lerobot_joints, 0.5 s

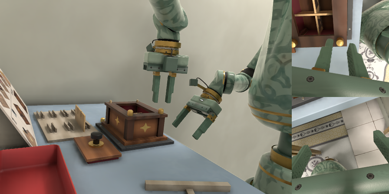R joints 29 19 -80 108 26 -68 51, 315 76 10, 37 52 -77, 81 -59 -1, 110. L joints 83 54 -102 127 97 -91 58, 350 213 124, 1 0 -100, -71 -70 0, 26. Torso joints 376. Base. Camera 100 756 231, 48 -86 -18, -86 -50 9
{"right_j1.pos": 28.9, "right_j2.pos": 19.0, "right_j3.pos": -80.0, "right_j4.pos": 107.7, "right_j5.pos": 25.7, "right_j6.pos": -67.5, "right_j7.pos": 50.8, "right_grip.pos": 100, "left_j1.pos": 82.7, "left_j2.pos": 53.9, "left_j3.pos": -102.3, "left_j4.pos": 126.6, "left_j5.pos": 97.0, "left_j6.pos": -91.2, "left_j7.pos": 57.6, "left_grip.pos": 24, "t1.pos": 375.6, "forward.pos": 0.0, "left.pos": 0.0, "turn_left.pos": 0.0}

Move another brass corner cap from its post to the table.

{"right_j1.pos": 28.9, "right_j2.pos": 19.0, "right_j3.pos": -80.0, "right_j4.pos": 107.7, "right_j5.pos": 25.7, "right_j6.pos": -67.5, "right_j7.pos": 50.8, "right_grip.pos": 100, "left_j1.pos": 81.2, "left_j2.pos": 53.7, "left_j3.pos": -102.6, "left_j4.pos": 125.9, "left_j5.pos": 95.2, "left_j6.pos": -90.2, "left_j7.pos": 57.2, "left_grip.pos": 24, "t1.pos": 375.6, "forward.pos": 0.0, "left.pos": -0.1, "turn_left.pos": 0.0}
